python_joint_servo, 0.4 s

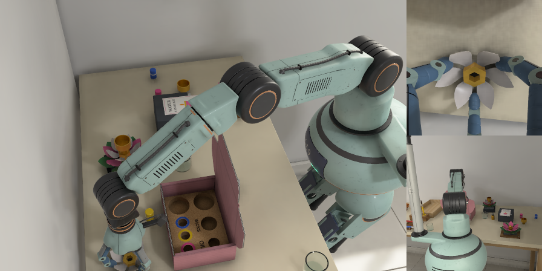R joints -20 66 45 -3 62 -48, 624 234 817, -1 -1 -100, 35 94 -1, 64, tips 0 -40 147, 35 20 146, -35 20 147. Torso joints 282. Base. Camera 573 826 1830, -15 -68 -72, -98 20 1
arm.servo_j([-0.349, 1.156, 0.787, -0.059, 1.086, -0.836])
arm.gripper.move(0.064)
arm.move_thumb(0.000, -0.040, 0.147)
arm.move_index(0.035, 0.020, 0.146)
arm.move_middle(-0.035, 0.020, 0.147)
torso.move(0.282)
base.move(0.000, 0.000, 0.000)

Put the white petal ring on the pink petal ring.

arm.servo_j([-0.349, 1.103, 0.812, -0.058, 1.113, -0.838])
arm.gripper.move(0.050)
arm.move_thumb(0.000, -0.035, 0.146)
arm.move_index(0.029, 0.017, 0.146)
arm.move_middle(-0.029, 0.017, 0.146)
